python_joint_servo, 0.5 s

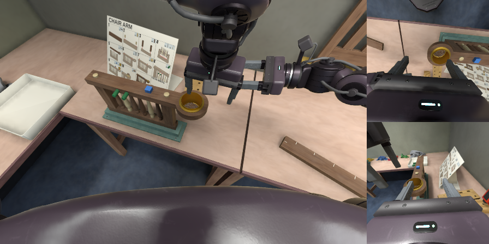R joints 105 90 -116 119 -12 37 72, 483 -184 358, 35 90 -24, 93 -36 0, 76. L joints 133 2 -102 100 -69 33 -10, 397 -87 370, 13 -5 -99, 36 93 0, 100. Torso joints 809. Base. Camera 123 -6 685, 51 -2 -86, -4 -100 0
right.servo_j([1.829, 1.568, -2.017, 2.072, -0.211, 0.645, 1.259])
right.gripper.move(0.076)
left.servo_j([2.325, 0.035, -1.784, 1.747, -1.206, 0.569, -0.168])
left.gripper.move(0.100)
torso.move(0.809)
base.move(0.000, 0.000, 0.000)

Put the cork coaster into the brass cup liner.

finish()
